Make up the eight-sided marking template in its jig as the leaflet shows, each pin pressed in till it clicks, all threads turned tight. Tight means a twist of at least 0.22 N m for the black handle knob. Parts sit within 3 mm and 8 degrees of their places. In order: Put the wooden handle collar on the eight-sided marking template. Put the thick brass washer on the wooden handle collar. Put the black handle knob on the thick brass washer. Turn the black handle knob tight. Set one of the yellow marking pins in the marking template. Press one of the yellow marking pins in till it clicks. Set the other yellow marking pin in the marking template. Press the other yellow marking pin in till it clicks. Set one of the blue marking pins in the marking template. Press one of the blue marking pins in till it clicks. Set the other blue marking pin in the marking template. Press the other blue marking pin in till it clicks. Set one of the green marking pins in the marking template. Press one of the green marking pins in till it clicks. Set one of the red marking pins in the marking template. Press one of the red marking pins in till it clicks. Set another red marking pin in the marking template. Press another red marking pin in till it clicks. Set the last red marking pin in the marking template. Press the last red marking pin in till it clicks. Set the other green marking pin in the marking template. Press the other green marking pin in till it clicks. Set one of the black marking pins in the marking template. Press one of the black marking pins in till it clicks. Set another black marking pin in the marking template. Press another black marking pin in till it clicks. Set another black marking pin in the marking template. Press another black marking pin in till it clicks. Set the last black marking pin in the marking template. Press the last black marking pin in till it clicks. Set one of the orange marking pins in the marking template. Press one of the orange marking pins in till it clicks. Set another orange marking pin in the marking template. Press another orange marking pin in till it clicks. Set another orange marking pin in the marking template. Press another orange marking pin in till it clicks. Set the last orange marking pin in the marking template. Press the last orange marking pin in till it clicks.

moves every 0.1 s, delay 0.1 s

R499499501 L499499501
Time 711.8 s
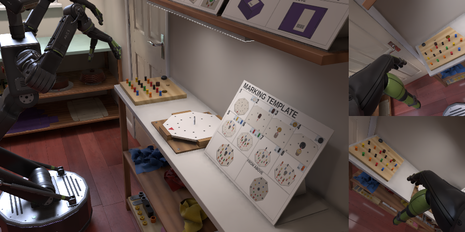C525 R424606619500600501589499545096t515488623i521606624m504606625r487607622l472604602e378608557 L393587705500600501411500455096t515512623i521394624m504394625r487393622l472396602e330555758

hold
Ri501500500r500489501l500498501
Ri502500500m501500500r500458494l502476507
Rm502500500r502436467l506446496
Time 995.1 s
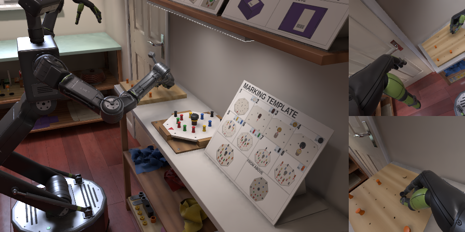C525 R480656672453570553575500566001t515535625i516558627m506544568r490541560l479540554e437649578 L388587720500600501408500462096t515512623i521394624m504394625r487393622l472396602e331571771

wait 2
R498500499
R497502499
R498503499
R499504499
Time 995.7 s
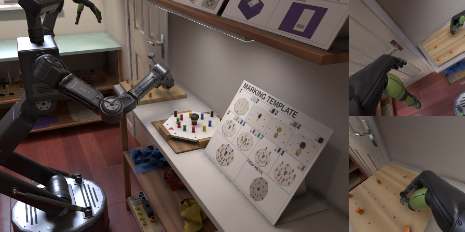C525 R480657672453571553575500566001t515535625i516558627m506544568r490541560l479540554e436649578 L388587720500600501408500462096t515512623i521394624m504394625r487393622l472396602e331571771

R499504499
R499503500
R499501500
R499501500
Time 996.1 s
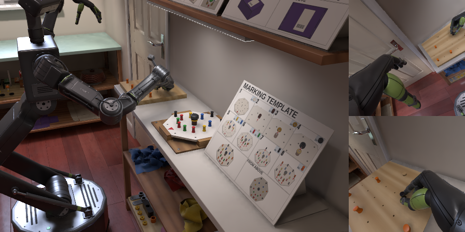C525 R480659672453571553575500566001t515535625i516558627m506544568r490541560l479540554e436650577 L388587720500600501408500462096t515512623i521394624m504394625r487393622l472396602e331571771

R499502500
R499502500
R499502499
R499501499
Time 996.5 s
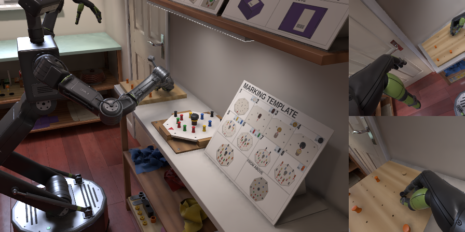C525 R480660672453571553575500566001t515535625i516558627m506544568r490541560l479540554e436651577 L388587720500600501408500462096t515512623i521394624m504394625r487393622l472396602e331571771

R499501499
hold
R499500500
hold
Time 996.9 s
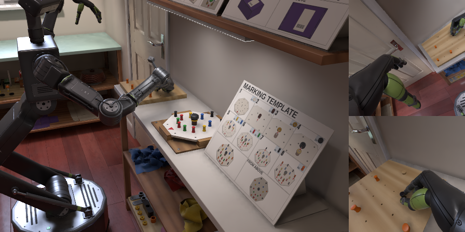C525 R480661671453571553575500566001t515535625i516558627m506544568r490541560l479540554e435651577 L388587720500600501408500462096t515512623i521394624m504394625r487393622l472396602e331571771

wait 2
Rt500503499i500497499
Rt500499500i500499500
Rt500498500i500502500
Rt500496500i500504500
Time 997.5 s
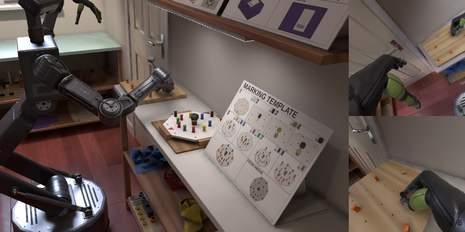C525 R480661672453571553575500566002t515534625i516559627m506544568r490541560l479540554e435651577 L388587720500600501408500462096t515512623i521394624m504394625r487393622l472396602e331571771

Rt500491499i499511499m500500502r500500501l500500501
Rt500493499i499509499m500499503r500499503l500500502
Rt500496499i499505499m500499504l500500503
Rm500499503r500499503
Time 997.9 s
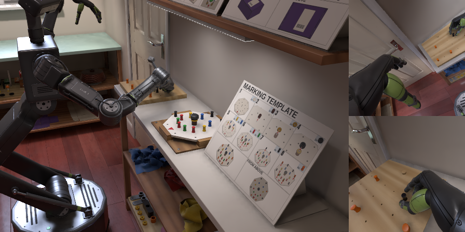C525 R480661672453571553575500566014t515526625i515567626m506544570r490541562l478540556e435651577 L388587720500600501408500462096t515512623i521394624m504394625r487393622l472396602e331571771

Rt500501500i500499500m500500502r500500502
Rm500500502r500500502l500500502
Rr500500502
hold
R499493499l501499501
R499483499
R499478500498500497500
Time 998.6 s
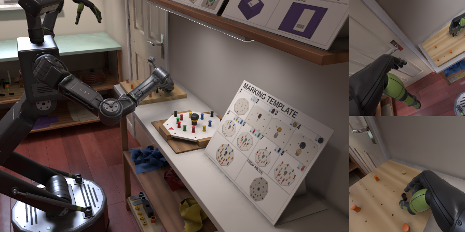C525 R480660672453571553575500566013t515527624i515567626m506543574r490540566l478540559e435651577 L388587720500600501408500462096t515512623i521394624m504394625r487393622l472396602e331571771

R498481501493500493500
R497486502489501489500
R497488502488501486500
R497490502487501486500
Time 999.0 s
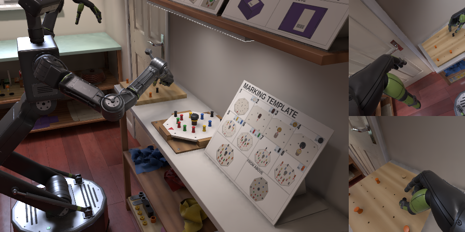C525 R480653672460579547575499566013t515527624i515567626m506543574r490540566l479539560e438646578 L388587720500600501408500462096t515512623i521394624m504394625r487393622l472396602e331571771

R496491502487500486500
R496492503487500485500
R496492502487501485500
R496491502487501485500
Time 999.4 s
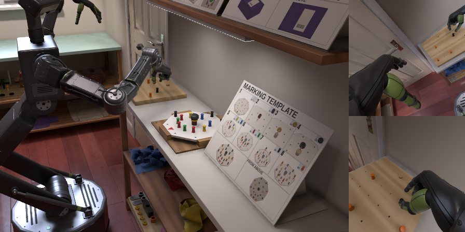C525 R480650672479593530575496566013t515527624i515567626m506543574r490540566l479539560e441640580 L388587720500600501408500462096t515512623i521394624m504394625r487393622l472396602e331571771

R497491502487501486500
R497491502488501487500
R497489502490500489500
R497490501493500493500
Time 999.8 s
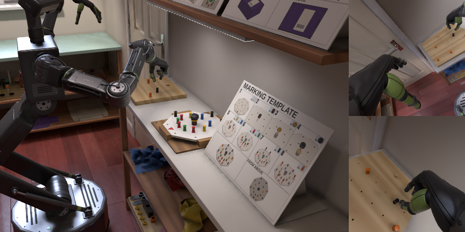C525 R479647672500599512575493566013t515527624i515567626m506543574r490540566l479539560e444634584 L388587720500600501408500462096t515512623i521394624m504394625r487393622l472396602e331571771

hold
R499498500
hold
hold
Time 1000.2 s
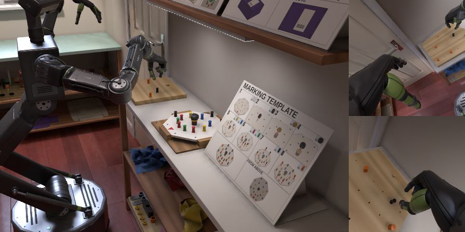C525 R479645673506600505575492566013t515527624i515567626m506543574r490540566l479539560e445632586 L388587720500600501408500462096t515512623i521394624m504394625r487393622l472396602e331571771

Rt500499500i500501500m500501501
Rt499491502i501511502m499501512
Rt499477502i501524502m498511533
Rt500467499i504532499m498539547
Rt501469497i507526497m500560538
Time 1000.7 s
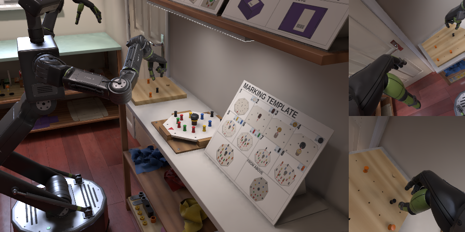C525 R479645673506600505575492566027t514518626i516578628m506544587r490540566l479539560e445632586 L388587720500600501408500462096t515512623i521394624m504394625r487393622l472396602e331571771

Ri507516496m502548518
Rm502529503
Ri502503499m501511499
hold
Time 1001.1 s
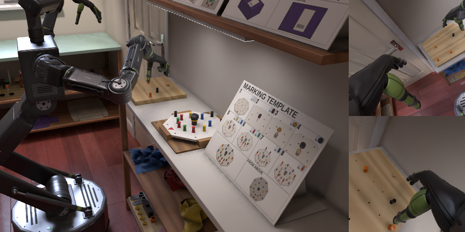C525 R479645673506600505575492566096t515488623i523604624m506601625r490540566l479539560e445632586 L388587720500600501408500462096t515512623i521394624m504394625r487393622l472396602e331571771

R499500499t500506501i500496501m500496500
R498509499t500517501i500483501m500487500
R497520499i500484501m500487500
R497524499t500513500i500487500m500488500e496509494
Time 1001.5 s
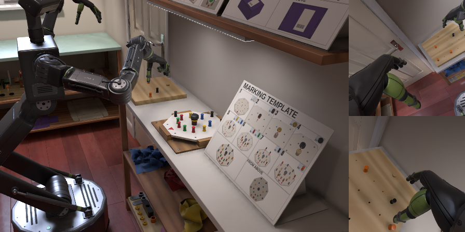C525 R479647673506600505575492566091t515494624i523600625m506600625r490540566l479539560e445633586 L388587720500600501408500462096t515512623i521394624m504394625r487393622l472396602e331571771

R498522500t500513500i500487500m500487500
R498515500t499515500i500487500m500488500
Rt500515500i500488500m500488500
Rt500511500i500488500m500488500
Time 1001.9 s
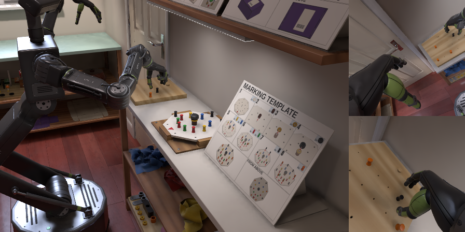C525 R478656673506600505575492566054t515513624i524581625m506584625r490540566l479539560e443637584 L388587720500600501408500462096t515512623i521394624m504394625r487393622l472396602e331571771

Rt500509500i500488500m500488500
Rt500508500i500495500m500488500
Rt500502500i500495500m500495500
Rt500503500i500498500m500496500
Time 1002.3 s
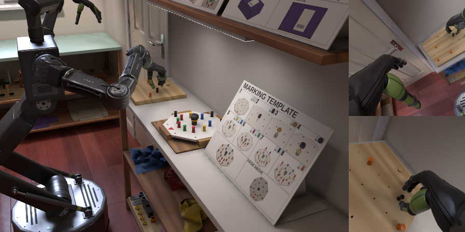C525 R478656673506600505575492566028t515525624i524567625m506569625r490540566l479539560e443637584 L388587720500600501408500462096t515512623i521394624m504394625r487393622l472396602e331571771

Rm500499500
Rt500501500m500498500
Rt500503500i500498500
Rt500501500i501500500
Ri501500500
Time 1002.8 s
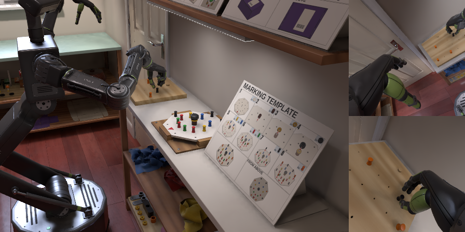C525 R478656673506600505575492566021t515529624i524565625m506565625r490540566l479539560e443637584 L388587720500600501408500462096t515512623i521394624m504394625r487393622l472396602e331571771

Ri500501500
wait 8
R499506499t500505500i500495500m500495500
R500513499
R500514499t500505500i500495500
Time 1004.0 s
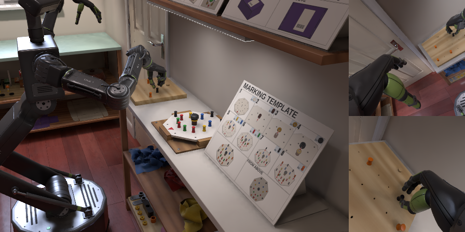C525 R478657673506600505575492566020t515529624i524565625m506564625r490540566l479539560e443637583 L388587720500600501408500462096t515512623i521394624m504394625r487393622l472396602e331571771

R499509499t500505500i500495500m500495500
R499504499t500504500i500495500m500495500
Rt500504500i500495500m500495500
Rt499500500i500499500m500495500
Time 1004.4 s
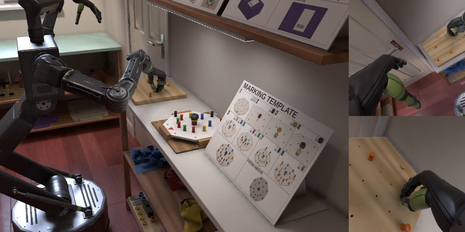C525 R479662672506600505575492566008t515535625i524558626m506558625r490540566l479539560e442639583 L388587720500600501408500462096t515512623i521394624m504394625r487393622l472396602e331571771

Rt500505498i499498499m500499499
Rt501510497i499496498m500497498r500501498l500500498
Rt501514495i499494498m500496497r500500497l501500497
Rt501510497i499495498m500496498
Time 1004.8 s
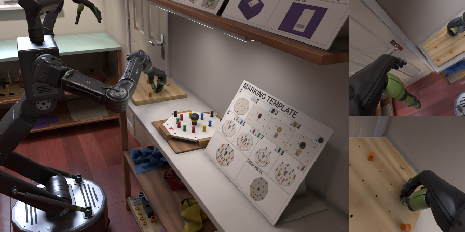C525 R479662672506600505575492566006t515536624i524557625m506556625r490540566l479539559e442639583 L388587720500600501408500462096t515512623i521394624m504394625r487393622l472396602e331571771

Rt501510497i499494498r500500497l501501497
R499493500m500495498r500500497
R499484500t501510497l500500498
R500475497t501511497r500500497l500500498
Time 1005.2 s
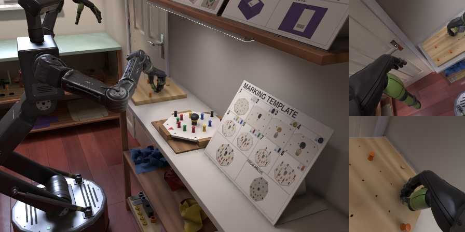C525 R479661672506600505575492566004t515537624i524557625m506556625r490540562l479540555e442639583 L388587720500600501408500462096t515512623i521394624m504394625r487393622l472396602e331571771

R502471492500501500500t501511496l500500498
R506473480500503500500r500501497l500501498
R511480465500505500500t501512496i498494498m499495497l500501498
R514487454500507500500r500501498
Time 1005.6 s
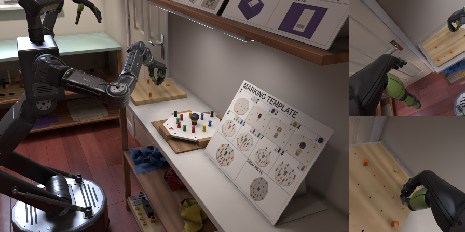C525 R480651669506600505576492564004t515537624i524557625m507556625r490540559l479540553e443634582 L388587720500600501408500462096t515512623i521394624m504394625r487393622l472396602e331571771

R516492449500508500500m499494497r500501498
R517496448500509500500i499493498l500501499e484493465
R517498448500510500500e482491465
R516498449499510500500t501513496r499502499
